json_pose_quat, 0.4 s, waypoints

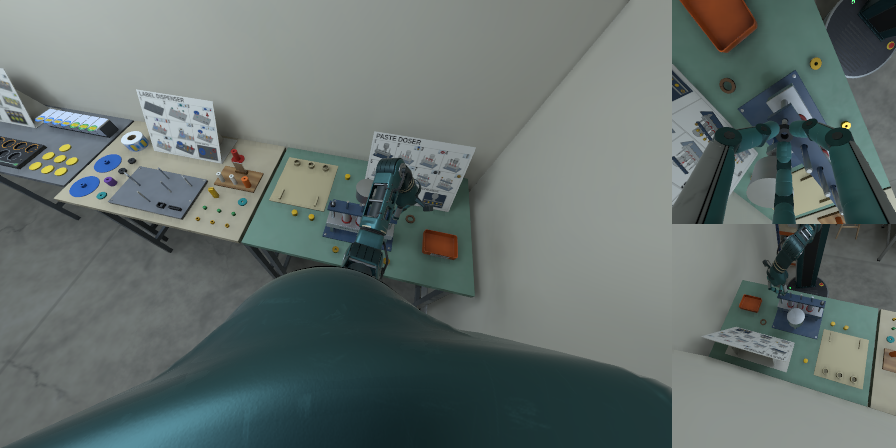R 503 -279 213, 0 0 -100, -11 99 0, 16, tips 0 -16 152, 14 8 152, -15 8 152. Base. Camera 95 -8 902, 49 -6 -87, -12 -99 0
{"arm": {"position": [0.503, -0.279, 0.213], "rotation": [0.001, 0.055, -0.999, 0.001], "gripper": 0.016, "thumb": [0.000, -0.016, 0.152], "index": [0.014, 0.008, 0.152], "middle": [-0.015, 0.008, 0.152]}, "base": [0.000, 0.000, 0.000]}

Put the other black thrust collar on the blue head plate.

{"arm": {"position": [0.503, -0.279, 0.196], "rotation": [0.001, 0.055, -0.998, 0.002], "gripper": 0.001, "thumb": [0.000, -0.005, 0.147], "index": [0.000, 0.001, 0.145], "middle": [-0.001, 0.000, 0.145]}, "base": [0.000, 0.000, 0.001]}
